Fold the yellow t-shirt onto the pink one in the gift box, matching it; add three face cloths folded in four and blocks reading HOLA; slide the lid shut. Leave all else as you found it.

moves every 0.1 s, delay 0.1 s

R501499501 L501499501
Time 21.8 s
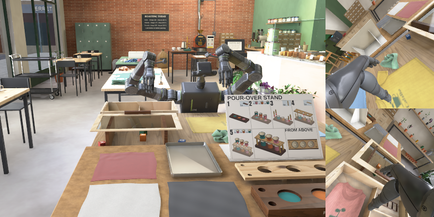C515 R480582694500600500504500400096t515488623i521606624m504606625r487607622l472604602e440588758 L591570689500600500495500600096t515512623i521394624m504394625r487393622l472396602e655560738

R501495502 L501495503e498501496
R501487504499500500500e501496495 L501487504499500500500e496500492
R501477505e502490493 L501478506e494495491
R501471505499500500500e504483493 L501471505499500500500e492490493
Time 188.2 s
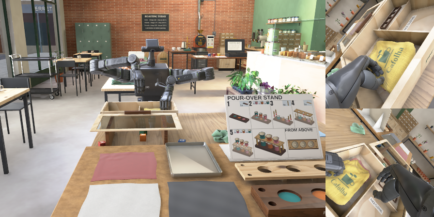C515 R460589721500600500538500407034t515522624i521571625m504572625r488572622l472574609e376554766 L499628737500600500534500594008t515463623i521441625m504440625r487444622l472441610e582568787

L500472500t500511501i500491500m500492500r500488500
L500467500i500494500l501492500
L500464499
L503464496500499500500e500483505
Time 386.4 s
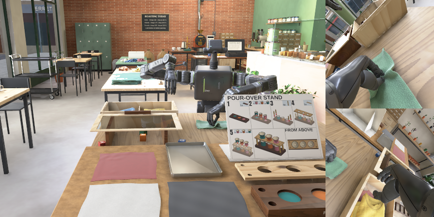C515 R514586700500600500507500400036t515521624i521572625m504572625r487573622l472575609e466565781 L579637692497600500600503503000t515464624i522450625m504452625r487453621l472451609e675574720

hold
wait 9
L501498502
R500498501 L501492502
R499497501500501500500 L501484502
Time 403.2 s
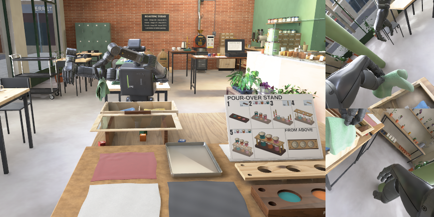C515 R335579747500600500508500400036t515521624i521572625m504572625r487573622l472575609e307568834 L388569723498600500600502506000t515463624i522450626m505451625r487453621l472451609e471546766

L482519500
L484522500500499499500
L487523500
L493523501500500499500e493510499
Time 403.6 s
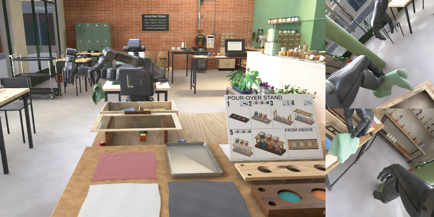C515 R335579747500600500508500400036t515521624i521572625m504572625r487573622l472575609e307568834 L381578722500600500600500507000t515463624i522450626m505451625r487453621l472451609e464551767

L497524502e501508496
L501524502
L503527501
L505523500
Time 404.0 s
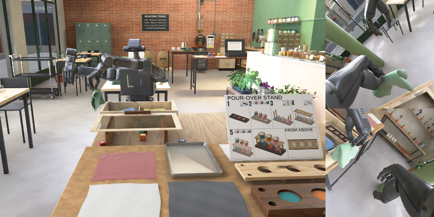C515 R335579747500600500508500400036t515521624i521572625m504572625r487573622l472575609e307568834 L380588722500600500600500506000t515463624i522450626m505451625r487453621l472451609e467555764

L507521501
L510516502500500501500
L513512502500500502500
L519508501500500503500i496526486
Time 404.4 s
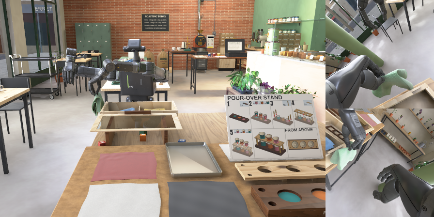C515 R335579747500600500508500400036t515521624i521572625m504572625r487573622l472575609e307568834 L384596722499600500600501506000t515463624i522450626m505451625r487453621l472451609e474558761

L525505501499500504500e534500491
L529504502500500506500e541500492
L531504503500500506500
L532505503500500506500
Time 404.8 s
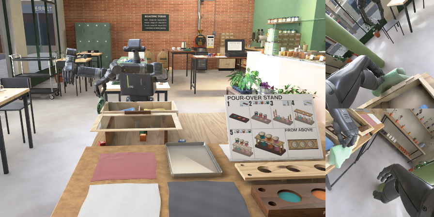C515 R335578747500600500508500400036t515521624i521572625m504572625r487573622l472575609e307568834 L394599723491600499599509506000t515463624i522450626m505451625r487453621l472451609e490558758

L531506503500500506500
L529506502500500506500
L527506502500500506500
L526506502500500505500e530508501
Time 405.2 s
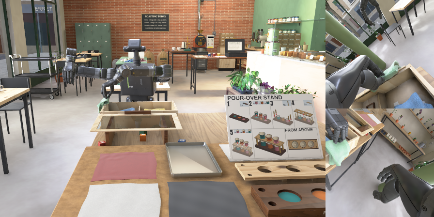C515 R335579747500600500508500400036t515521624i521572625m504572625r487573622l472575609e307568834 L404601723484599499599516506000t515463624i522450626m505451625r487453621l472451609e505562757

L526507503500500505500
L526507503500500505500
L526507502500500505500
L526507502500500504500
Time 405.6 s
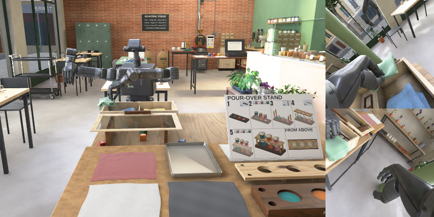C515 R335579747500600500508500400036t515521624i521572625m504572625r487573622l472575609e307569834 L414604724477597499597523507000t515463624i522450626m505451625r487453621l472451609e518566758

L525508502500500503500
L525509502500500502500
L524509502500500502500e520508506
L524510502e520508507
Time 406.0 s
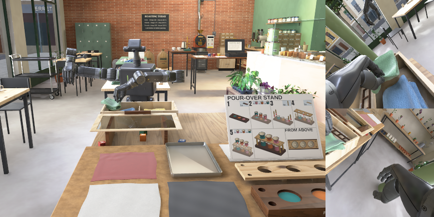C515 R335579747500600500508500400036t515521624i521572625m504572625r487573622l472575609e307569834 L423608725474597498596526507000t515463624i522450626m505451625r487453621l472451609e527570761

L523510502500500501500e519510507
L523512503e518510507
L522512502e518509508
L522513502e515509507
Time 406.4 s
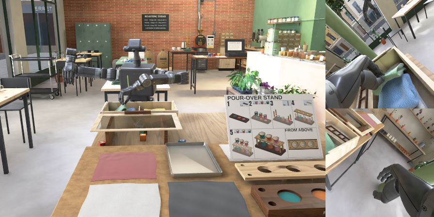C515 R335579747500600500508500400036t515521624i521572625m504572625r487573622l472575609e307569834 L431613725473596498596527507000t515463624i522450626m505451625r487453621l472451609e535574764

L521514502e514510507
L519513502e513508507
L516512501e509506505
L512508501500500499500
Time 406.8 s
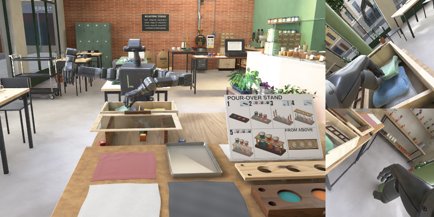C515 R335579747500600500508500400036t515521624i521572625m504572625r487573622l472575609e307568834 L439619726473596498596527507000t515463624i522450626m505451625r487453621l472451609e540577767

L508506502
L505503502
L503501501
hold
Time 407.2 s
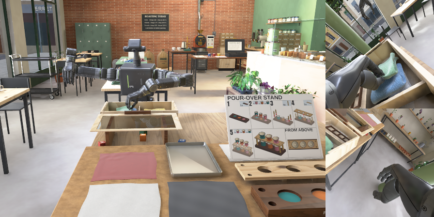C515 R335579747500600500508500400036t515521624i521572625m504572625r487573622l472575609e307568834 L441620726474597498596526507000t515463624i522450626m505451625r487453621l472451609e542578768

hold
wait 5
L504499501
L507499501
L510499501
